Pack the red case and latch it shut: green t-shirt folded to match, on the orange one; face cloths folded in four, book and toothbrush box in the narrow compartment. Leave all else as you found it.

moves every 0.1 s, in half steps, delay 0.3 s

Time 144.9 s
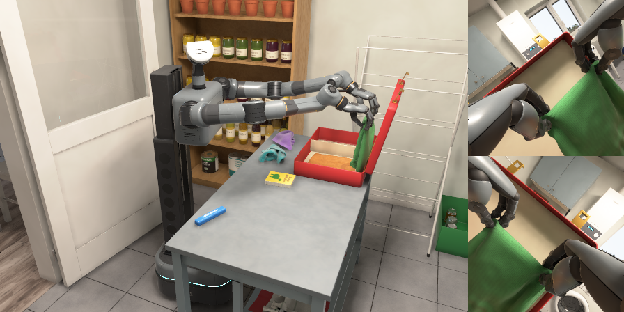C526 R639667663537593492591462481001t519543621i525561625m506560625r487553621e516638632 L657667701529593476428537559002t513459622i524442625m506439626r487449621e550657767

R494524502501498502500 L496524500
R493522500 L494520502
R492516503501500502500 L492516503501500502500
R489510505 L490512507
R485508507 L487510509
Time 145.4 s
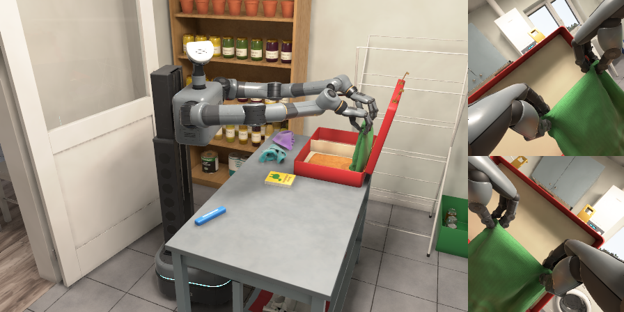C526 R638672664535593493591464482001t519543621i525561625m506560625r487553621e516640631 L656673701528593477428536559002t513459622i524442625m506439626r487449621e550659769

R480506510 L480508510
R476504511501500502500 L476504511
R473504513e489488483 L473504513501500502500
R471506514e493490485 L471504514
R471506514499500503500 L471506514
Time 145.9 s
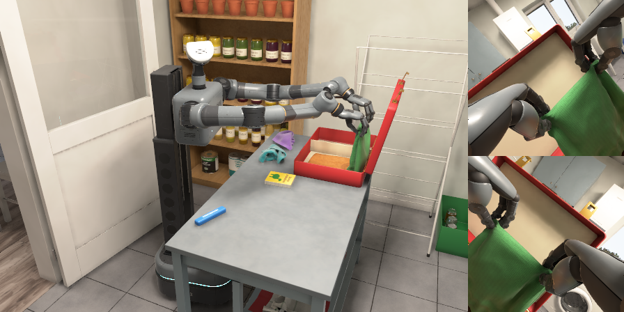C526 R634675666535594493592465481001t519543621i525561625m506560625r487553621e515641628 L652676703528593478428536559002t513459622i524442625m506439626r487449621e549662774

R473506513 L471508514501500502500
R474508512 L473510513
R474512512501500502500 L474512512501500502500
R473514513 L474516512
R473516513499500503500 L474516515501500502500
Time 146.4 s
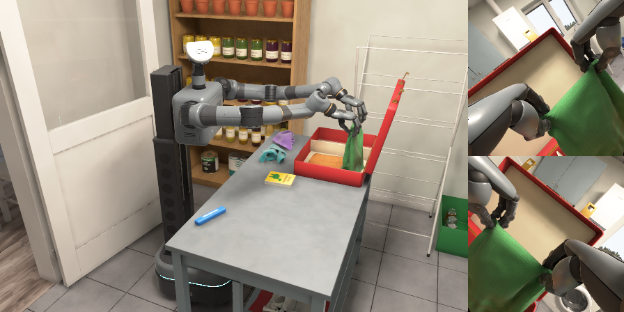C526 R627677669533594493592466481001t519543621i525561625m506560625r487553621e513640624 L645678707527594478427534560002t513459622i524442625m506439626r487449621e546666783

R474520515 L473520513500500504500
R475520514502500503500 L473520513
R474522512502500503500 L474522512502502503500
R474522512500500504500e496500493 L474522512
R474522512e497500495 L474522512502500503500
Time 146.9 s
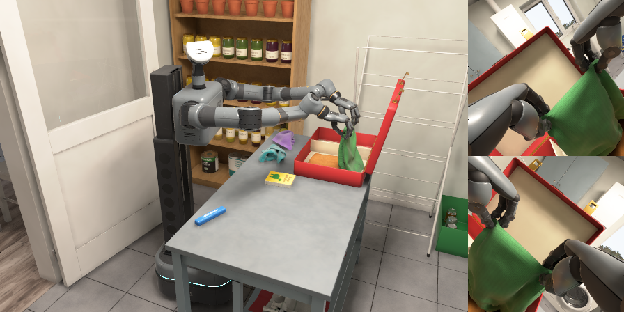C526 R620682673532595494593468481001t519543621i525561625m506560625r487553621e511641621 L638683710525595479427533560002t513459622i524442625m506439626r487449621e543670791

R475520514499498503500e496502493 L475522514
R473522513500498504500e495502492 L475522514502500503500
R474522512 L474524512
R476524511502500503500 L474524512502500503500
R474526512500500504500 L474526512502500503500
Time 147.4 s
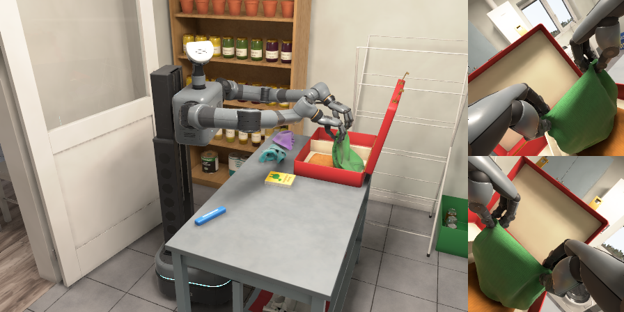C526 R613688676529596494594471481001t519543621i525561625m506560625r487553621e510642619 L631689713523595481426530561002t513459622i524442625m506439626r487449621e539673797

R475526514500500504500 L474524512504500502500
R475526514500500504500 L475526514504500502500
R474526512500500504500 L476528511502500503500
R478524510502500503500 L478526510502500503500
R487516506 L485516507502500503500
